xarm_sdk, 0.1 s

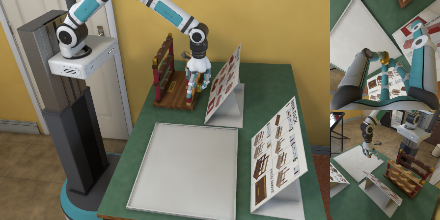R 671 51 264, 0 0 -100, 99 14 0, 17, tips 0 -16 145, 89 -29 145, 9 14 146, -10 14 146, -92 -30 144. Base. Camera 1048 -1117 1043, -35 72 -60, 92 38 -7
arm.set_servo_cartesian([670.9, 51.2, 263.7, -179.8, 0.2, 98.1])
arm.set_gripper_position(92)
arm.move_thumb(0.0, -15.7, 145.4)
arm.move_index(89.3, -28.9, 145.5)
arm.move_middle(9.5, 13.7, 146.3)
arm.move_ring(-10.1, 14.1, 146.2)
arm.move_little(-92.2, -29.7, 144.2)
base.move(0.0, 0.0, 0.0)

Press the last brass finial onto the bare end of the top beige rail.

arm.set_servo_cartesian([645.6, 89.0, 288.1, -179.8, 0.3, 95.6])
arm.set_gripper_position(13)
arm.move_thumb(0.0, 14.7, 121.9)
arm.move_index(89.9, -29.1, 145.0)
arm.move_middle(-7.9, -10.8, 124.8)
arm.move_ring(7.9, -10.8, 124.3)
arm.move_little(-92.4, -29.6, 144.1)
